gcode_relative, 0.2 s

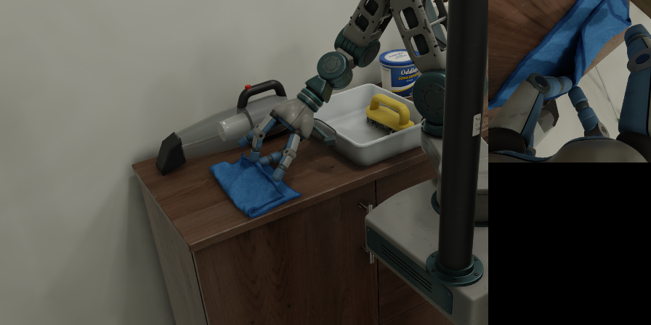R 451 260 57, 5 80 -60, 3 60 80, 0, tips 0 -9 158, 97 0 156, 0 11 159, -97 0 156. Camera -618 726 694, 81 -32 -48, -43 -89 -13

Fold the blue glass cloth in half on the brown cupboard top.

G91 G1 X-0.6 Y-11.6 Z-1.8 A-8.2 B0.5 C-0.1 S0.0
